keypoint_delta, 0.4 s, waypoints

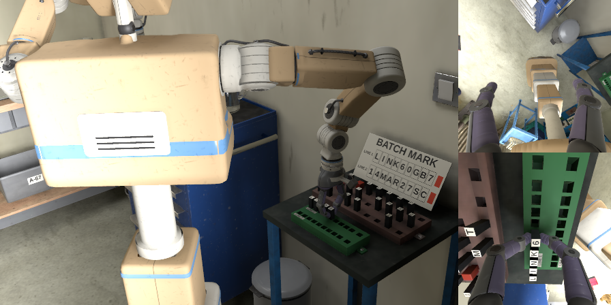R 235 808 1226, 0 100 0, -82 0 -57, 8, tips 0 -11 145, 0 13 146. L -307 471 1490, 0 100 0, 100 0 -9, 126, tips 0 75 146, 0 -74 147. Base. Camera 859, -3 44 90, 100 8 0

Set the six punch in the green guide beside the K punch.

R500485501506499503495499496t500497500i500503500 L500500500500500500500500500 B500500500
